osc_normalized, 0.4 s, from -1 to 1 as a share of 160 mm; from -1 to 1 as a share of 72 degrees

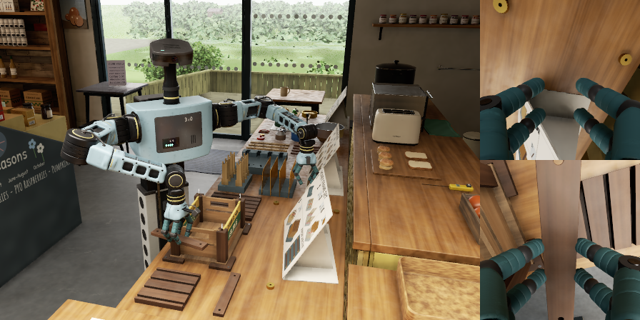R 408 -146 938, 0 0 -100, 50 -87 0, 27, tips 18 -22 130, 19 22 130, -19 22 130, -19 -22 130. L 274 524 951, 2 1 -100, 47 88 2, 31, tips 19 23 131, 19 -23 131, -19 -24 131, -19 24 131. Base. Camera 1567 -613 1676, -80 49 -35, 52 85 0

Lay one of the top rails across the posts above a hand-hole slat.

[-0.136, 0.337, 0.164, -0.002, -0.003, 0.131, 0.77, 0.000, 0.000, 0.000, 0.000, 0.000, 0.000, 0.000, 0.000, 0.000, 0.000, 0.000, 0.000, 0.133, 0.408, -0.349, -0.007, -0.026, 0.423, 0.46, 0.000, 0.000, 0.000, 0.000, 0.000, 0.000, 0.000, 0.000, 0.000, 0.000, 0.000, 0.000, 0.000, 0.000, 0.000]
